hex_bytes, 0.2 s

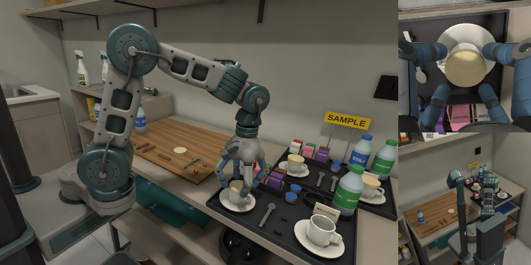R 133 373 506, 0 100 0, -5 0 100, 67, tips 0 -43 158, 43 0 157, 0 43 157, -44 0 158. Base. Camera 1319, 1 39 92, 100 -3 0

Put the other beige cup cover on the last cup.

815822758800800800941800800800800800800800800800800800800800800800
